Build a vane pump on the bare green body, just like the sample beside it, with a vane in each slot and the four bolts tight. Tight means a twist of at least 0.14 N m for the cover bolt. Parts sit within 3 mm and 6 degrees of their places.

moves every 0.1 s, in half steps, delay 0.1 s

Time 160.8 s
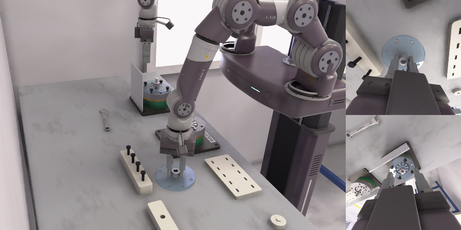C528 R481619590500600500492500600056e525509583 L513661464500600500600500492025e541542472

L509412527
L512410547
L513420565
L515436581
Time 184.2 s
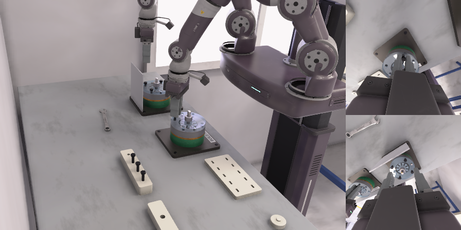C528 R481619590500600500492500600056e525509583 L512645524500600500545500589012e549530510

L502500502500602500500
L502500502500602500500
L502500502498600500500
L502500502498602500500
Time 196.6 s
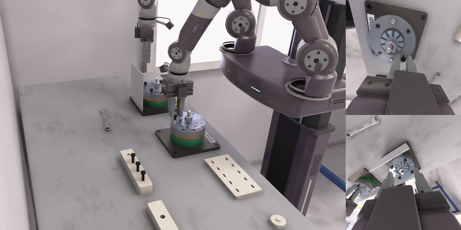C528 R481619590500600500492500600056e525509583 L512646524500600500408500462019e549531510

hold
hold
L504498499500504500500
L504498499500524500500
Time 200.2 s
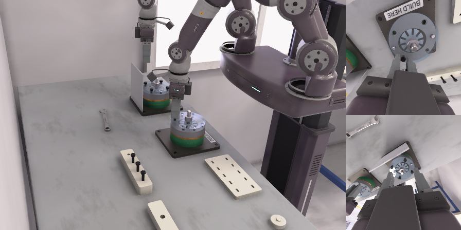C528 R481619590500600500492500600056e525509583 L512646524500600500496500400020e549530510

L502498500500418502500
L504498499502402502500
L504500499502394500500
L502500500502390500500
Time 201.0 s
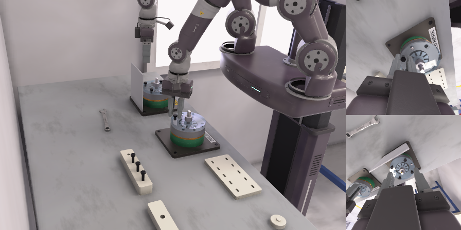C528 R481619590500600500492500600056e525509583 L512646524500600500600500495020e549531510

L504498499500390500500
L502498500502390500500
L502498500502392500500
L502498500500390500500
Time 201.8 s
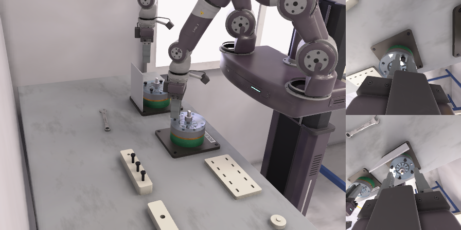C528 R481619590500600500492500600056e525509583 L512646524500600500497500600020e549530510

L502498500502390500500
L502500500502390500500
L502500500500390502500
L502498500500390502500
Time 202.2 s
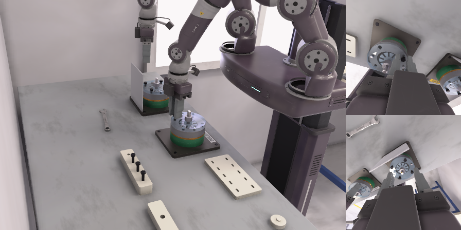C528 R481619590500600500492500600056e525509583 L512646524500600500424500565020e549531510

L504496499502390500500
L504498499502390500500
L502498498500394502500
L502498500500414502500
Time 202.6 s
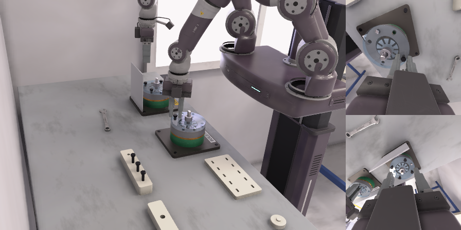C528 R481619590500600500492500600056e525509583 L512646524500600500400500499020e549531510

L502498500502436502500
L502498500502466500500
L502498498500490500500
hold
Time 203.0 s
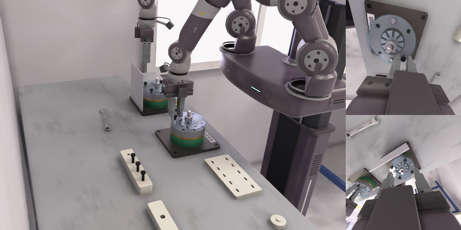C528 R481619590500600500492500600056e525509583 L512646524500600500408500461020e549531510

hold
L504498499500500500480
hold
hold
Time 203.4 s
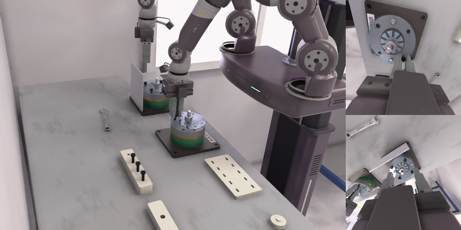C528 R481619590500600500492500600056e525509583 L512646524500600500408500461012e549530510

hold
L502498500500504500500
L502498500500524500500
L502498500500548500500
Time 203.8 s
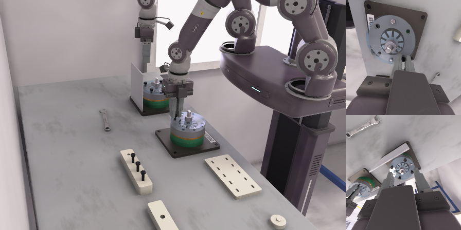C528 R481619590500600500492500600056e525509583 L512646524500600500407500464012e549531510

L502498500500574500500
L502498500498592500500
L502498500498600500500
L504500499500602500500
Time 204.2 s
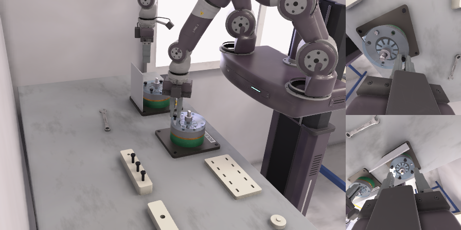C528 R481619590500600500492500600056e525509583 L512646524500600499405500531012e549531510

L504500499500600500500
L504500499498600500500
L504500499498602500500
L504500499498602498500
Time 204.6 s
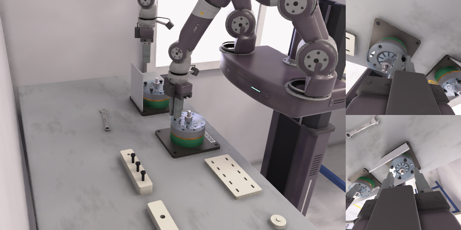C528 R481619590500600500492500600056e525509583 L512646524499600500444500583012e549530510

L504500499498604498500
L504500499498602500500
L504500499498604500500
L504500499498602498500
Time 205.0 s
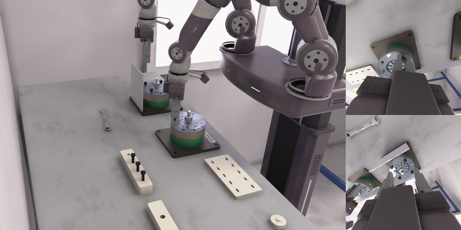C528 R481619590500600500492500600056e525509583 L512646524499600500518500598012e549530510

L504500499498602498500
L504500499498602500500
L504500499498600500500
L504500499498602500500
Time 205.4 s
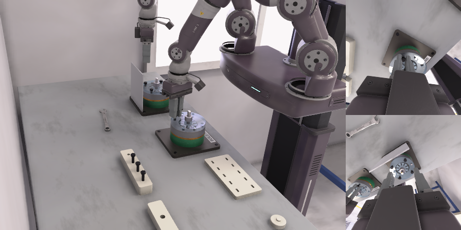C528 R481619590500600500492500600056e525509583 L512646524500600500581500559012e549531510

L504500499498604500500
L504500499498602500500
L504500499498600500500
L504500499498602500500
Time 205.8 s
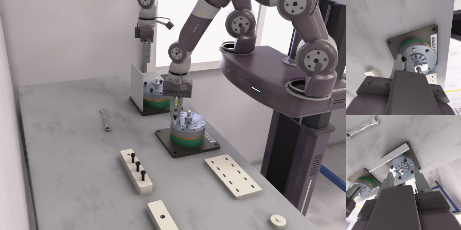C528 R481619590500600500492500600056e525509583 L512646524499600500599501485012e549530510

L504500499498602500500
L502500500498602500500
L502500500498600498500
L502500500500600498500
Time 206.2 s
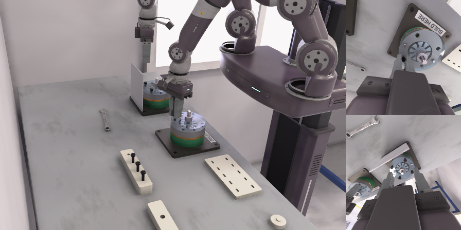C528 R481619590500600500492500600056e525509583 L512646524500600500553500415012e549531511

L502500500500590500500
L502500500500578500500
L502500500500560500500
L502500500500542500510
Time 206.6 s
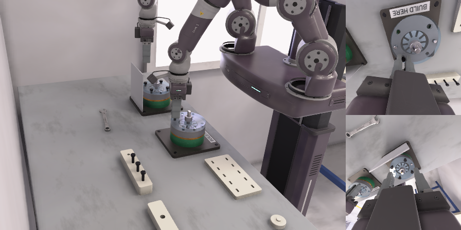C528 R481619590500600500492500600056e525509583 L512646524500600500502500400012e548531510

L502500500500522502508
hold
hold
L504498497500496500500
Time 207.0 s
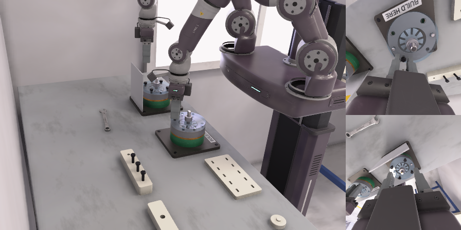C528 R481619590500600500492500600056e525509583 L512646524499600500487500401022e548531510

L504498497500484500500
L502498500500468500500
L502498500500440500500
L502498500500416500500
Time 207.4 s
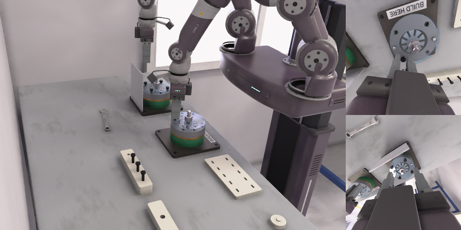C528 R481619590500600500492500600056e525509583 L512646524500600500505500400020e548531510

L502498500502402500500
L502498500502396502500
L504498497500390502500
L504498497500392500500
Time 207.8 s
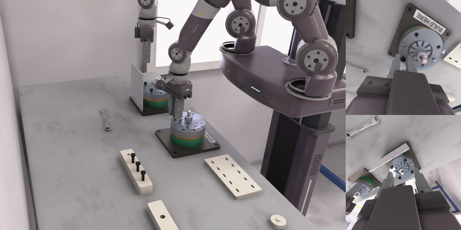C528 R481619590500600500492500600056e525509583 L512646524499600500572500431020e549531510

L502498500502392500500
L502498500502390500500
L502498500502390500500
L502498500502392500500
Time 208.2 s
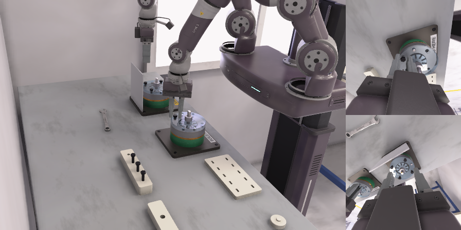C528 R481619590500600500492500600056e525509583 L512646524500600500600500506020e549531510

L504498499500390500500
L504500499500392500500
L502500500502390502500
L502498498502390502500
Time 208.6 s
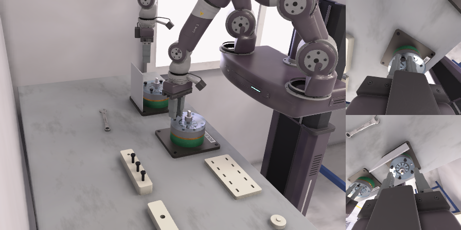C528 R481619590500600500492500600056e525509583 L512646524500600500564500577020e549531511

L502498498502392500500
L502498500502390500500
L502498500502390500500
L502498500500392500500
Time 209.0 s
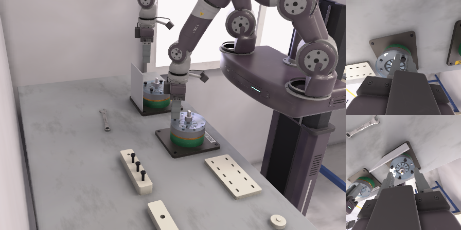C528 R481619590500600500492500600056e525509583 L512646524500600500487500599020e549531510

L504498499500390500500
L504498499502390502500
L502498500502390502500
L502498498502392500500
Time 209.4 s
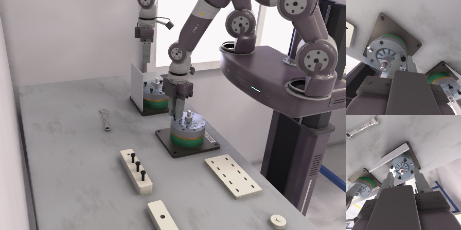C528 R481619590500600500492500600056e525509583 L512646524500600500418500557020e549531510

L502498500502390500500
L502498500500392502500
L502498500500412502500
L504498499500436500500
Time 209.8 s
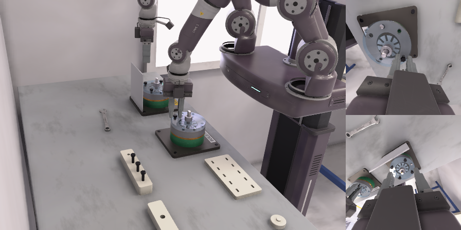C528 R481619590500600500492500600056e525509583 L512646524500600500402500482020e549531510

L504498499500466500500
hold
hold
L502498498500502500480
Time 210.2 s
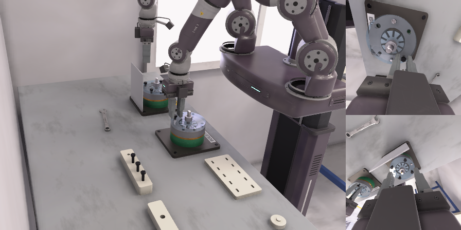C528 R481619590500600500492500600056e525509583 L512646524500600500408500461020e549531510

hold
hold
hold
L504500499500504500500
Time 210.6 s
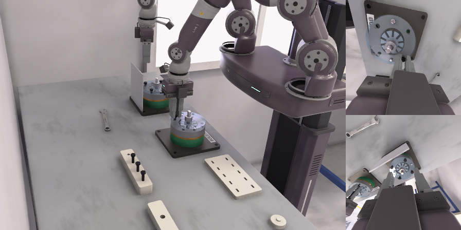C528 R481619590500600500492500600056e525509583 L512646524500600500408500461012e549531510

L502500500500522500500
L502500500500548500500
L504500499500576500500
L504500499500598500500
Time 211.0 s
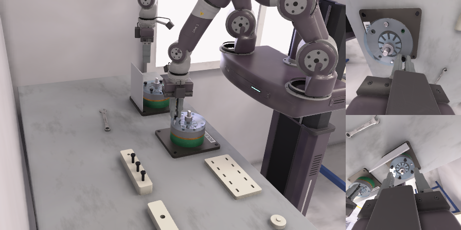C528 R481619590500600500492500600056e525509583 L512646524500600500401500486012e549531510

L504500499498608500500
L504500499498612500500
L504500499500610500500
L504500499500610498500
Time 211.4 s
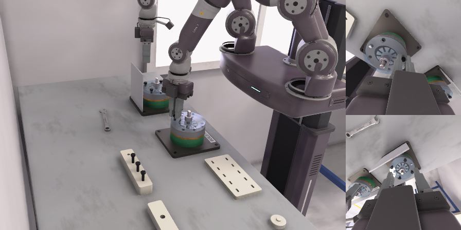C528 R481619590500600500492500600056e525509583 L512646524499600500421499562012e549531510

L504500499498610498500
L504500499498610500500
L504500499498610500500
L504500499498612500500
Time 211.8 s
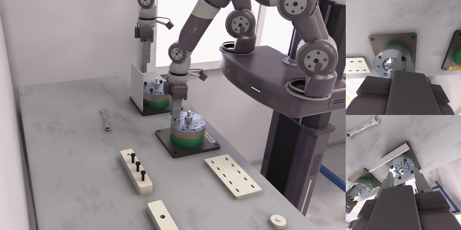C528 R481619590500600500492500600056e525509583 L512646524499600500493500600012e549531510

L504500499498610500500
L504500499498610500500
L504500499498610500500
L504500499498608500500
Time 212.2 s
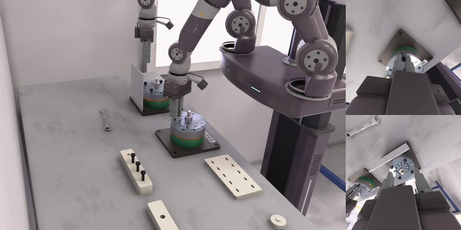C528 R481619590500600500492500600056e525509583 L512646524499600501569500572012e549531510

L504500499498608500500
L504500499498612500500
L504500499498612500500
L504500499498608500500
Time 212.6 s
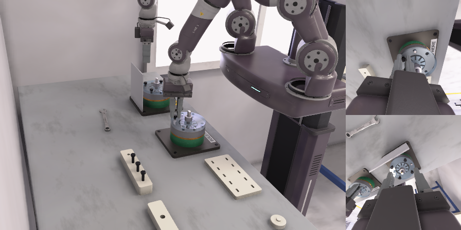C528 R481619590500600500492500600056e525509583 L512646524500600500600500498012e549531510

L504500499498596500500
L504500499498578500500
L504500499498560500500
L504500499500544500500
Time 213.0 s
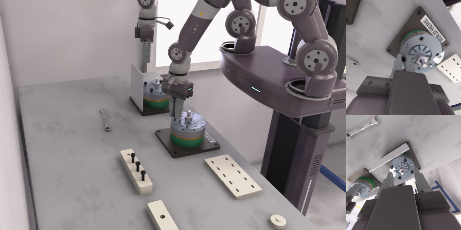C528 R481619590500600500492500600056e525509583 L512646524500600500578500437012e549531510

L504500499500536500500
L502500500500534500500
L502500500500532500500
L502500500500532500500
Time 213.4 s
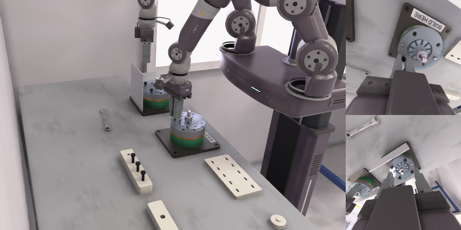C528 R481619590500600500492500600056e525509583 L512646524500600500557500418012e549531510

L502500500500534500500
L502500500500534500500
L502498500498532500500
L502498500498532500500
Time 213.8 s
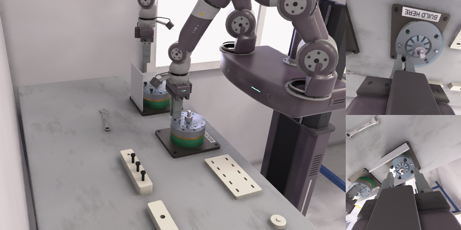C528 R481619590500600500492500600056e525509583 L512646524500600500535500406012e548531510

L502498500500524500500
L502498500500494500500
hold
hold
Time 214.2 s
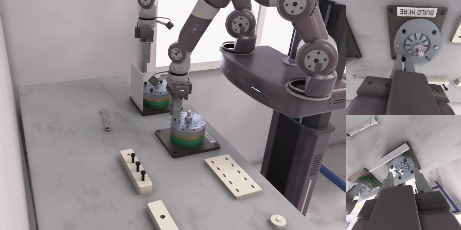C528 R481619590500600500492500600056e525509583 L512646524500600499528499404012e548531511

hold
hold
L502498500500508500500
L502498500500516500500
L502498500500522500500
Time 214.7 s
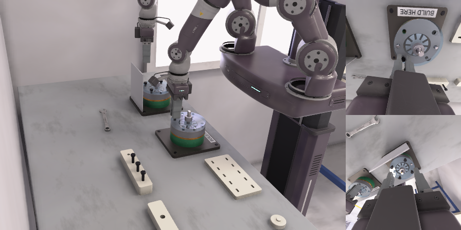C528 R481619590500600500492500600056e525509583 L512646524500600499526499403012e548531511

L502498500500522502500
L502498500500514502500
hold
hold
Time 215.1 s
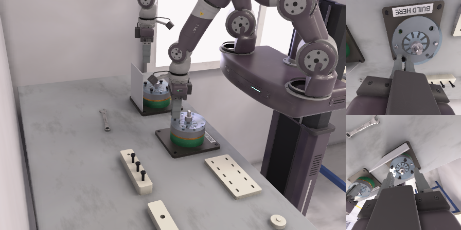C528 R481619590500600500492500600056e525509583 L512646524500600499515500401012e549531511

L504498499500502500510
L502498500500502500508
hold
hold
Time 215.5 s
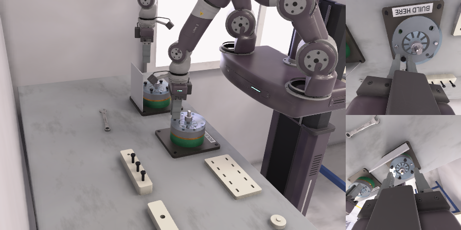C528 R481619590500600500492500600056e525509583 L512646524500600499514499401020e549531511

L504488497
L503470495
L493456483500494500504
L480454463500482500500
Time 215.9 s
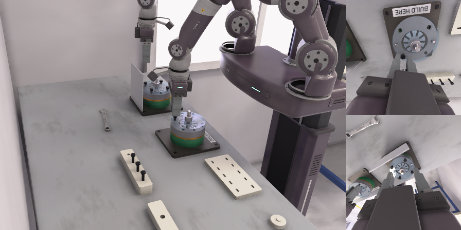C528 R481619590500600500492500600056e525509583 L512642523500600499514500401021e550529510

L474464454500458500500
L474480454500426500500
L475490458500404500500
L476496455500398500500
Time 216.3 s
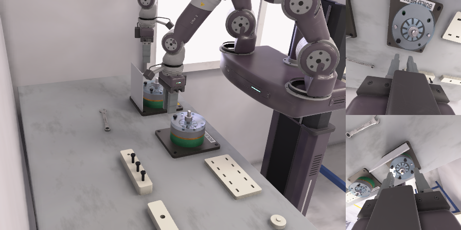C528 R481619590500600500492500600056e525509583 L506636514500600500553500415024e550525504

L473498450500396500500
L471502444500396500500
L466504441500398500500
L464504439500398500500
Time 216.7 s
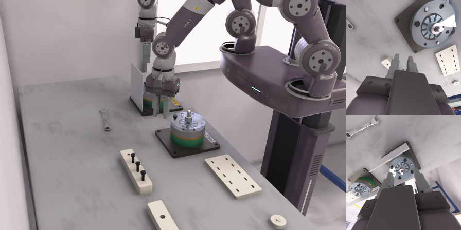C528 R481619590500600500492500600056e525509583 L499636503501600500597499477024e546528498

L466506441500396500500
L466506441498396502500
L469508444498398502500
L471510448498396502500
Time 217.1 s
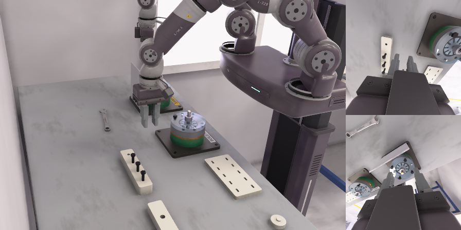C528 R481619590500600500492500600056e525509583 L490638489501600500580499560024e541534489

L474510454500398500500
L477512459500396500500
L477522459498414502500
L474538454498450502500
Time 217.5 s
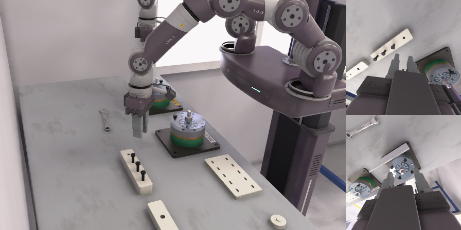C528 R481619590500600500492500600056e525509583 L484641481501600500527499596024e538538485

L479546459500478502500
L488544478
L499532494
L504514499
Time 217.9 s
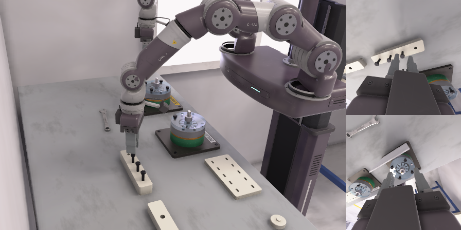C528 R481619590500600500492500600056e526509583 L480650475501600501511499599024e533548481

hold
hold
L502498500
L502504498500500500500
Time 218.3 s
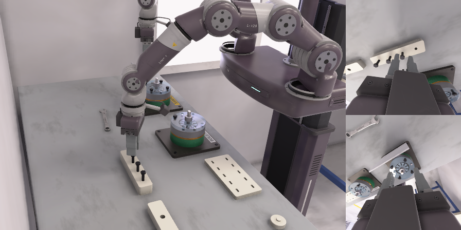C528 R481619590500600500492500600056e526509583 L480651475501600500511500599024e533549481

L503514495500498500500
L505516495
hold
L504500499
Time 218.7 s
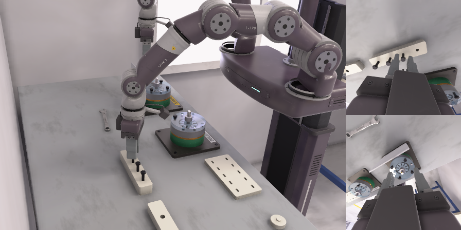C528 R481619590500600500492500600056e525509583 L481654474501600500510500599024e533551480

L502498500500500500476
hold
hold
hold
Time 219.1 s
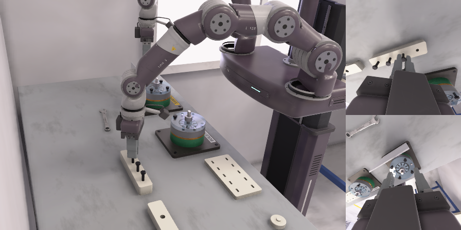C528 R481619590500600500492500600056e526509583 L480654474501600500510500599012e532551480

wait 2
L504480499
L504462499
L502450500
L507448503
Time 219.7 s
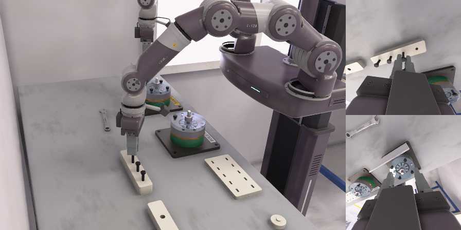C528 R481619590500600500492500600056e525509583 L481650474501600500510500599012e533548481

L521448517500496500500
L537452530500486500500
L545460537500452500500
L547470539502416500500
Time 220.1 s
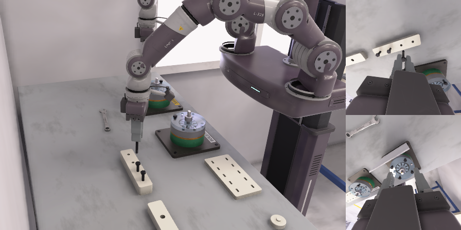C528 R481619590500600500492500600056e525509583 L484640477500600500506500600012e538538483

L549476541502400500500
L554476546502398500500
L559474553502398500500
L566472558502396500500
